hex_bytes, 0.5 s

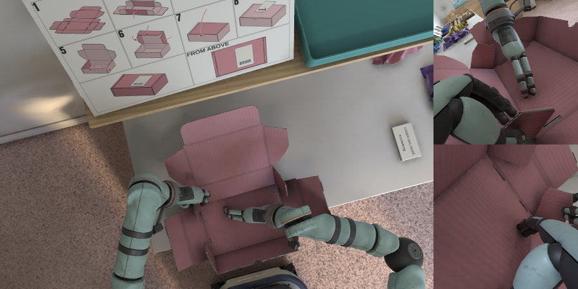R 97 1187 -74, -2 98 20, -100 -1 -3, 81, tips 13 -31 89, 18 110 90, 3 111 91. L -55 1113 -54, 7 96 -26, -96 0 -27, 17, tips 13 -24 104, 18 -54 105, 4 -53 105. Base. Camera 1184, 0 100 9, 100 0 0

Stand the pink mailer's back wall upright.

8008008008008008000008008008008008008008008008007FF804817800800800FBE7F67B180180086D803800860802800800800
